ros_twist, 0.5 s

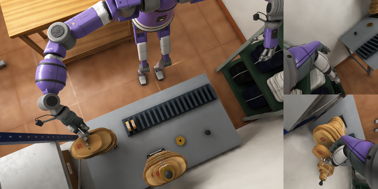R 566 -520 375, 86 51 -1, -1 -1 -100, 17, tips 14 31 125, 24 63 125, 6 63 125, -10 43 56. L 366 428 323, 0 0 -100, -100 0 0, 96, tips 15 12 123, 21 -106 124, 4 -106 125, -13 -107 122. Base. Camera 630 -283 1187, -23 6 -97, 28 96 0

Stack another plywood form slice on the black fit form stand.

right_twist: {linear: {x: -0.009, y: -0.001, z: -0.003}, angular: {x: 0.00, y: 0.00, z: 0.00}}
right_gripper: {position: 0.036}
right_thumb: {thumb_x: 0.000, thumb_y: -0.015, thumb_z: 0.000}
right_index: {index_x: 0.000, index_y: 0.014, index_z: 0.000}
right_middle: {middle_x: 0.002, middle_y: 0.025, middle_z: -0.001}
right_ring: {ring_x: 0.000, ring_y: -0.006, ring_z: 0.018}
left_twist: {linear: {x: 0.000, y: 0.000, z: 0.000}, angular: {x: 0.00, y: 0.00, z: 0.00}}
left_gripper: {position: 0.096}
left_thumb: {thumb_x: 0.000, thumb_y: 0.000, thumb_z: 0.000}
left_index: {index_x: 0.000, index_y: 0.000, index_z: 0.000}
left_middle: {middle_x: 0.000, middle_y: 0.000, middle_z: 0.000}
left_ring: {ring_x: 0.000, ring_y: 0.000, ring_z: 0.000}
cmd_vel: {linear: {x: 0.000, y: 0.000}, angular: {z: 0.000}}
